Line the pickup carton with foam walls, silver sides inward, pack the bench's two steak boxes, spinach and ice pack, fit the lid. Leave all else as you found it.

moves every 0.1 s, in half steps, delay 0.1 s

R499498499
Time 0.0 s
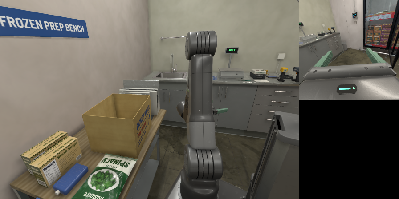C523 R602594442596507528528506404110e548506391

R499494499
R499482499e500482500
R499466499e500466503
R499452499e500454497
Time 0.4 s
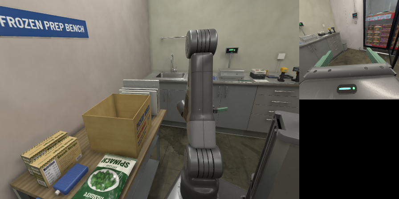C523 R602590442596507528528506404110e547502391

R500446497e498452487
R500450497e500456492
R499458499e500460500
R499460499e500460503
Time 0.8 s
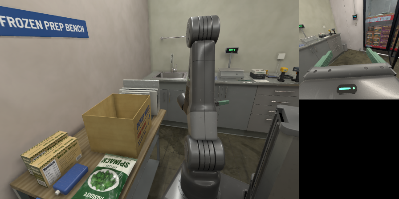C523 R602580442596507528528506404110e547495389

R499460499e500460503
R500464497e500462508
R499476499e501470517
hold
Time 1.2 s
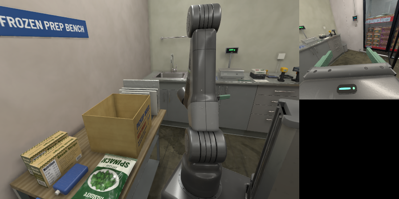C523 R602572442596507528528506404110e548485391

hold
hold
hold
hold
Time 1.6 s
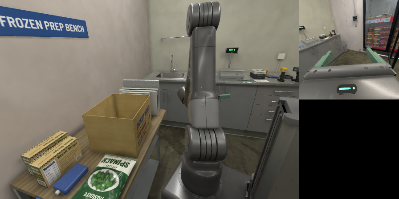C523 R602572442596507528528506404110e548485391

B500499500
B501494502
B503486505
B505476508
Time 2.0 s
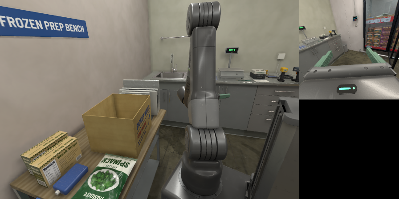C523 R602572443596507529528506404110e548485392

B507468511
B509461514
B511454516
B512448518
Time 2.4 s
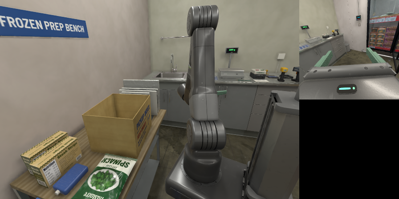C523 R604572462594507533532506406110e553485409

B513443520
B514439522
B515435523
B516433524
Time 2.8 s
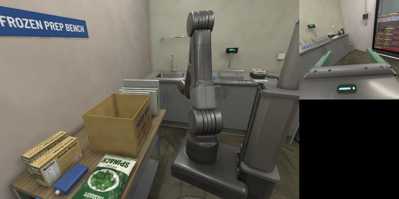C523 R606572490592507539538506408110e558485433

B516431524
B516431524
B516432524
B516435523
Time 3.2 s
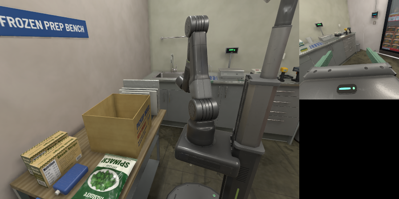C523 R607572518589507544544506410110e562485454

B515438522
B513442521
B512446519
B511452516
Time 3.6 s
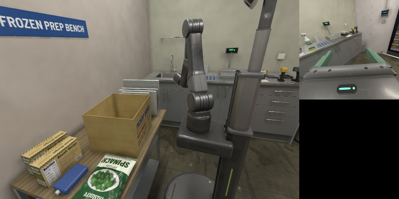C523 R605572549586507551550506414110e565485486

B509459514
B507467512
B506475509
R500498496 B504483506
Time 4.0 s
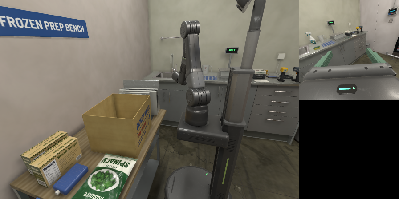C523 R603572565584507554553506416110e566484500

B502491503
hold
hold
hold
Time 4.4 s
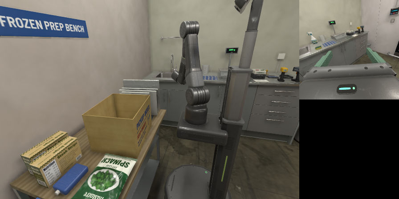C523 R603572567584507554554506416110e566484502

hold
hold
hold
R496498498501500502460
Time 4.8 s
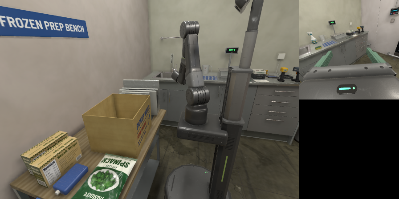C523 R603572567584507554554506416110e566485503

R478500495499502510460
R456500494497506518460
R434500491495508526500
R419500491493510535500
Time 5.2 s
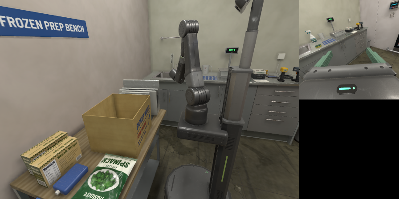C523 R595572566584518551550511414110e562482496

R413502488492510537500
R411502489492510537500
R411502489493510539460
R411500489493512539462
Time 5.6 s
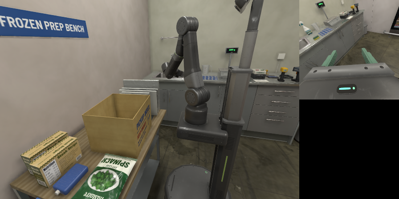C523 R575573564579544543539519410061e558480485

R411500489492512537500
R409502490492510537500
R409500490492510537500
R411498489494510536500
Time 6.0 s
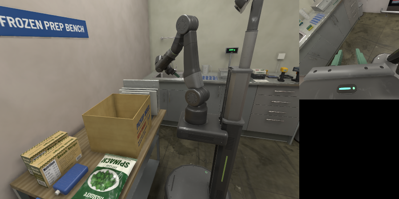C523 R556573562566567534526523406042e557479481

R409498490494510536500
R409500490493512539500
R408498491493512539500
R408498491492510537500
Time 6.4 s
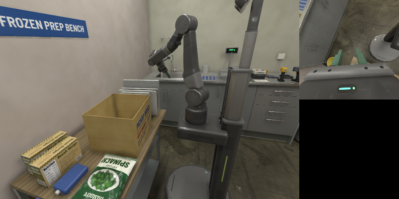C523 R538573560550582527513524404042e556479480

R408498491492510537500
R409496490492510537500
R408494488493510539500
R407494489493510539500
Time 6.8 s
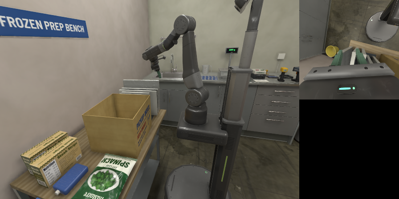C523 R518572559527594519500520402042e554480481

R408494491494510536500
R406494492494510536500
R408492491493510539500
R408492491493510539500
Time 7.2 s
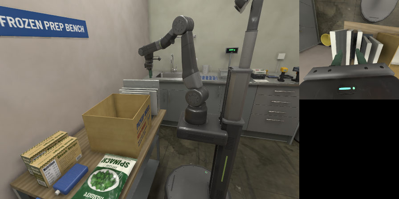C523 R495571556498599513486513402042e551481482

R415492491493510535500
R423492493494510532500
R436492495496508528500
R449494494497506523500
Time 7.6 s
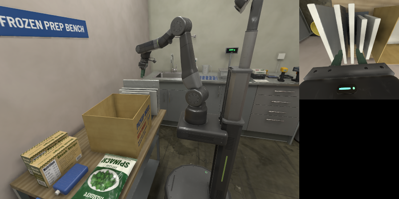C523 R479570555478597510478505403042e549481483

R461496493496504516500
R472496496497502511500
R487496498500502507500
hold
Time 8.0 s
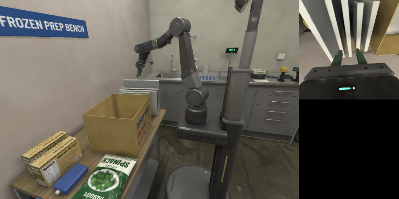C523 R471569555467594509474500403042e547482483

R503498498
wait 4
R502498496
hold
R502498496
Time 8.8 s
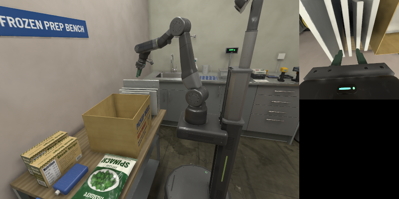C523 R471569554467594509474500403042e548482483

hold
hold
R497520499
R494544501
R489574505
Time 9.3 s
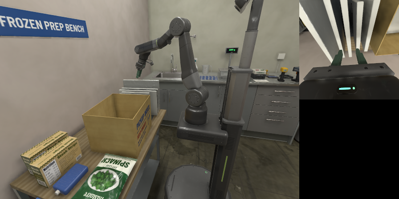C523 R471573555467594509474500403042e546482484

R484594505500498500500
R483602506
R484598505
R492578502
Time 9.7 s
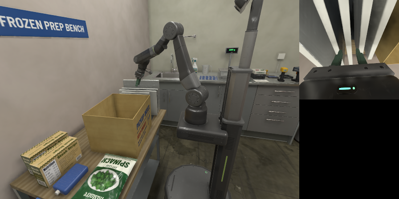C523 R467594556467594508475500403042e536488492

R497558499
R502538499
R503528498
hold
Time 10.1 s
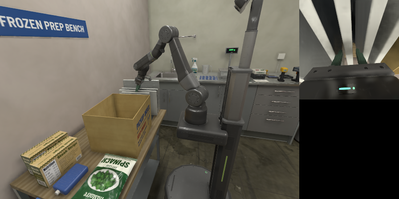C523 R466605556467594508475500403042e532491495

R501502497
hold
hold
R502498499500500500477
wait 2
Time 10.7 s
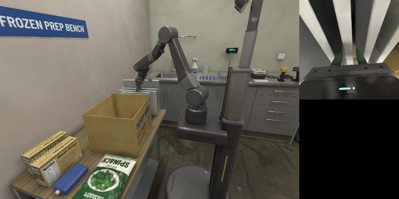C523 R466605556467594508475500403042e531491496

hold
hold
hold
hold
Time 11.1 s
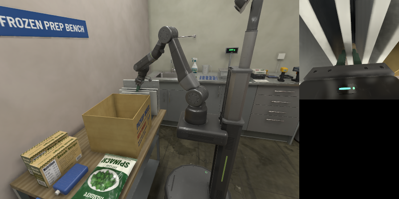C523 R466605556467594508475500403021e531491496

hold
R502480499
R503456498
R505426497
R505404497
R505392497
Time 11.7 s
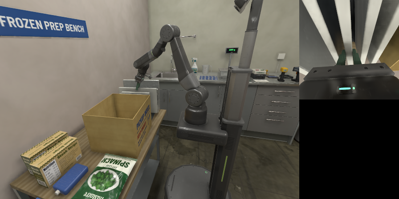C523 R467594556467594508475500403021e537487491

R505390497
R507390496
R507390496
R507388496
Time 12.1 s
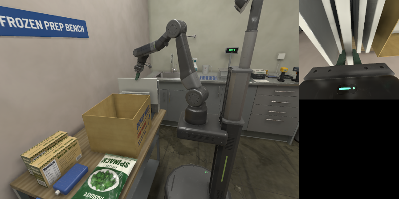C523 R468573556467594509475500403021e544483486

R505388497
R507390496
R506392491
R502404473500492500500
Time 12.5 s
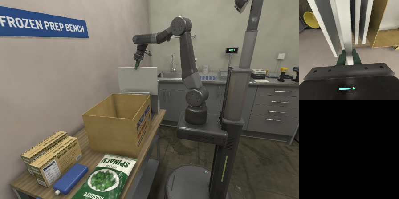C523 R469549556467594508475500403021e549481482

R496420451500484500500
R492448432500474500500
R489472420500466500500
R488488411497462499500
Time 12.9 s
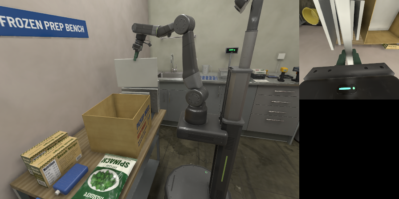C523 R468532544466594504489500401021e554479476

R488496407497462499500
R487500405497462499500
R488502404499460498500
R488500404500460500500
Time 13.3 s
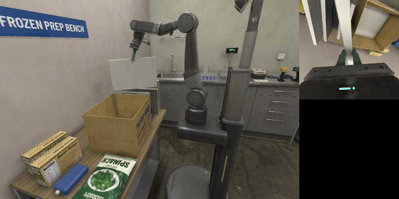C523 R465531525468594493518499402021e557478471

R488500404498462501500
R488498407497462499500
R488500407499462498500
R488500407497462499500
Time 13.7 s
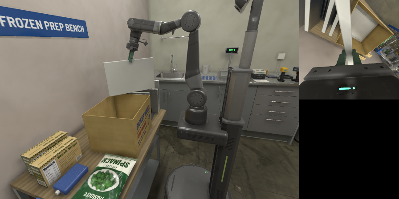C523 R462531507471594485542498409021e559478468

R489500406497462499500
R490500407497462499500
R490500410497464499500
R490500419499466498500
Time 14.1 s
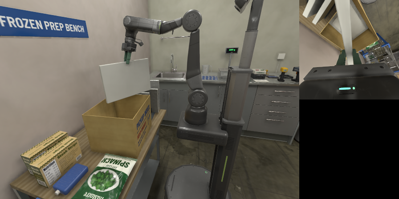C523 R459532487478594476566497425021e559477465

R491500428500470500500
R494500440498476501500
R497498453498482501500
R498498466500486500500
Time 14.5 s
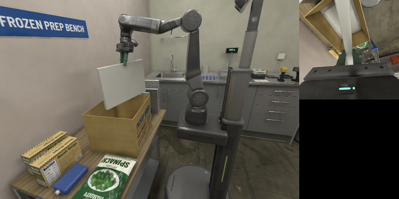C523 R457532470484594471582496443021e557478463

R498498478500490500500
R501498490
hold
R503500501
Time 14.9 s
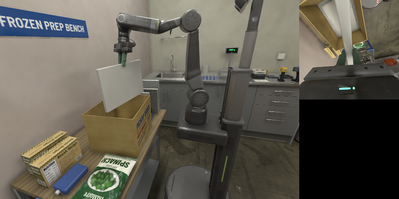C523 R457532465486594470585496448021e556478463

hold
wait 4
R501498502
hold
hold
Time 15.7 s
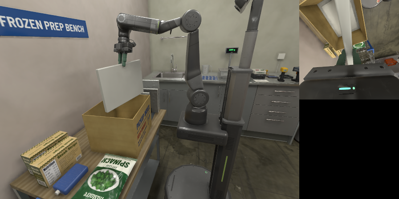C523 R457532466486594470585496448021e556478463

hold
R504520500
R508542498499498498500
R511566498
R511582498500498500500
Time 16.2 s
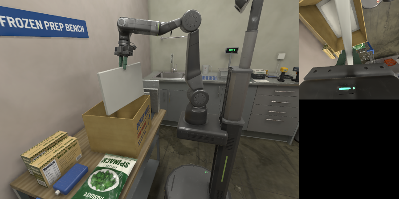C523 R457538465487594470586495449021e556478463

R512590497500498500500
R514590496499498498500
R514592496499498498500
R512592497500498500500
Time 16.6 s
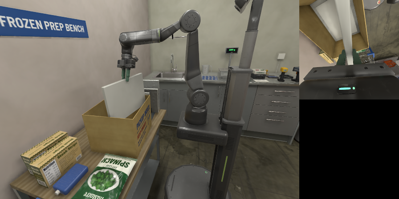C523 R460558465488594469586494450021e555478463

R512592497500498500500
R512590497500496500500
R517586497499496498500
R518582496499494498500
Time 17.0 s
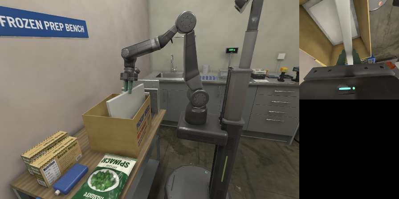C523 R462580464489594468588494452021e548480463

R526568493500490500500
R533554492500484500500
R537540491499482498500
R537532491499482498500
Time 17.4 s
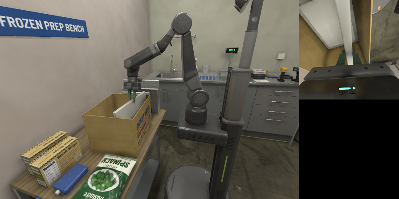C523 R469593462493594467592493462021e544481464

R535522493498484501500
R534514494498486501500
R533510492499486498500
R528510492499488498500
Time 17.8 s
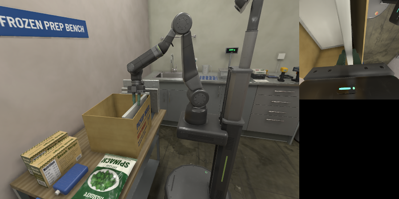C523 R476597461497594465596493473021e545480463

R517514497
R506518499500498500500
R502520499
R502516499
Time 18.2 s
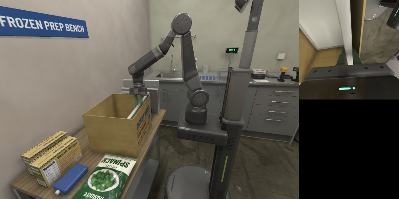C523 R478601460499594465597492476021e544481463

R503508501
hold
hold
R500500500
R500500500500500500507
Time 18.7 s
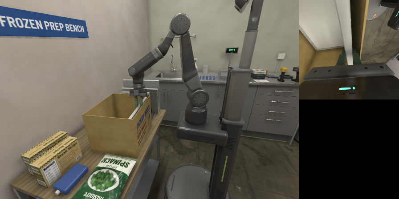C523 R478602460499594465597492476021e542481463

hold
hold
hold
hold
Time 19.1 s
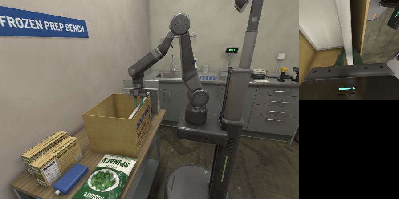C523 R478602460499594465597492476028e542481463

hold
R503498501
R503488501
R503482501
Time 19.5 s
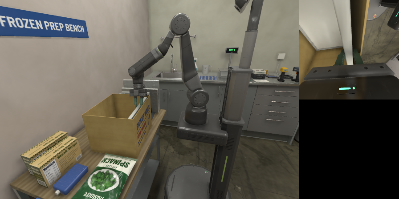C523 R478602460499594465597492476028e542481463

R504484500
R506490499
R506496499
hold
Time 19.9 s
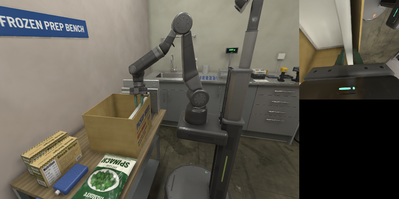C523 R478599460499594465597492476028e545480463

hold
R502480499
R502456499
R503430501
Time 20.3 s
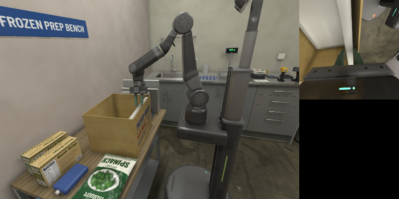C523 R478595460499594465597492476028e548479463

R502416503
R500416519500504500500
R497428537500510500500
R495456557502522499500
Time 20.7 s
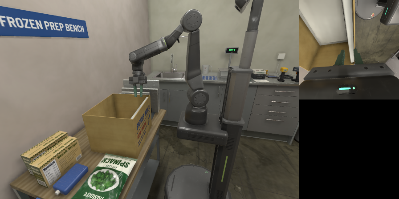C523 R478580462498594465596493473028e557478463

R493482570503532498500
R492496582504538495500
R491498590504538495500
R491498592505538497500
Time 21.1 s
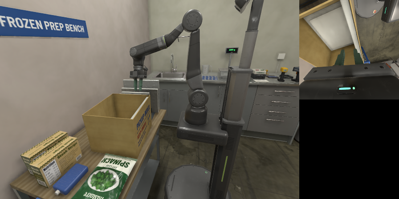C523 R477576478492595469587491451028e559477465

R492498594505538497500
R492498594505538497500
R492496594505538497500
R493496593505538497500
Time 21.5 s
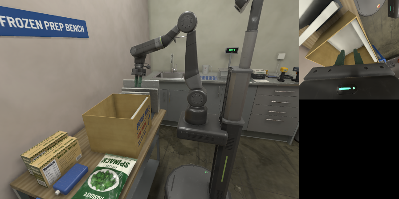C523 R474575499486596475569491428028e555478469

R493496593505540497500
R492498594505540497500
R492498594505538497500
R493498593505538497500
